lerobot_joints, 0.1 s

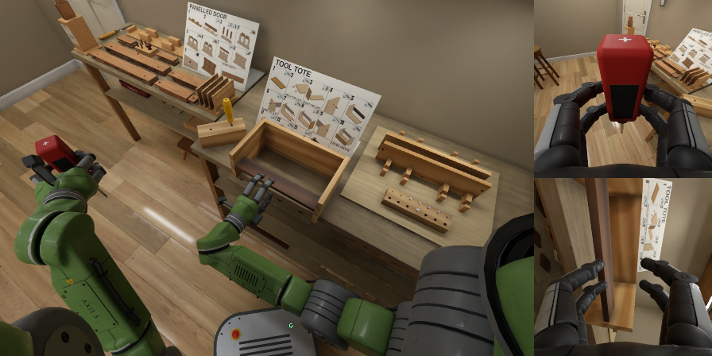R joints -52 -14 46 51 -44 -109 132, 504 -58 902, 76 -62 -18, 15 -10 98, 50, tips 18 -33 147, 18 33 146, -18 33 146, -18 -33 146. L joints 25 -31 40 128 22 -79 113, 486 385 1115, 85 39 -35, 42 -91 1, 35, tips 19 25 146, 18 -26 145, -18 -25 145, -18 25 146. Torso joints 725. Base. Camera 102 -8 1559, 55 -8 -83, -13 -99 0
{"right_j1.pos": -51.8, "right_j2.pos": -14.2, "right_j3.pos": 45.6, "right_j4.pos": 51.5, "right_j5.pos": -44.3, "right_j6.pos": -109.3, "right_j7.pos": 131.6, "right_grip.pos": 39, "right_thumb_x.pos": 18.5, "right_thumb_y.pos": -32.8, "right_thumb_z.pos": 146.9, "right_index_x.pos": 18.4, "right_index_y.pos": 32.8, "right_index_z.pos": 146.4, "right_middle_x.pos": -18.4, "right_middle_y.pos": 32.8, "right_middle_z.pos": 146.5, "right_ring_x.pos": -18.4, "right_ring_y.pos": -32.8, "right_ring_z.pos": 146.3, "left_j1.pos": 24.7, "left_j2.pos": -31.2, "left_j3.pos": 40.1, "left_j4.pos": 127.9, "left_j5.pos": 22.5, "left_j6.pos": -79.4, "left_j7.pos": 113.3, "left_grip.pos": 27, "left_thumb_x.pos": 19.3, "left_thumb_y.pos": 24.9, "left_thumb_z.pos": 146.1, "left_index_x.pos": 18.4, "left_index_y.pos": -25.6, "left_index_z.pos": 145.4, "left_middle_x.pos": -18.4, "left_middle_y.pos": -25.3, "left_middle_z.pos": 144.9, "left_ring_x.pos": -18.4, "left_ring_y.pos": 25.4, "left_ring_z.pos": 146.1, "t1.pos": 724.6, "forward.pos": 0.0, "left.pos": 0.0, "turn_left.pos": 0.0}

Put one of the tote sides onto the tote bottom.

{"right_j1.pos": -47.7, "right_j2.pos": -19.9, "right_j3.pos": 55.3, "right_j4.pos": 60.3, "right_j5.pos": -36.6, "right_j6.pos": -106.9, "right_j7.pos": 116.3, "right_grip.pos": 39, "right_thumb_x.pos": 18.5, "right_thumb_y.pos": -32.9, "right_thumb_z.pos": 146.8, "right_index_x.pos": 18.4, "right_index_y.pos": 32.9, "right_index_z.pos": 146.4, "right_middle_x.pos": -18.4, "right_middle_y.pos": 33.1, "right_middle_z.pos": 146.4, "right_ring_x.pos": -18.4, "right_ring_y.pos": -32.9, "right_ring_z.pos": 146.3, "left_j1.pos": 24.7, "left_j2.pos": -31.2, "left_j3.pos": 40.2, "left_j4.pos": 127.9, "left_j5.pos": 22.5, "left_j6.pos": -79.6, "left_j7.pos": 113.4, "left_grip.pos": 16, "left_thumb_x.pos": 18.6, "left_thumb_y.pos": -12.8, "left_thumb_z.pos": 125.3, "left_index_x.pos": 17.4, "left_index_y.pos": 25.4, "left_index_z.pos": 114.3, "left_middle_x.pos": -19.4, "left_middle_y.pos": 24.7, "left_middle_z.pos": 114.0, "left_ring_x.pos": -19.4, "left_ring_y.pos": -24.7, "left_ring_z.pos": 116.1, "t1.pos": 724.6, "forward.pos": 0.2, "left.pos": 0.0, "turn_left.pos": 0.0}
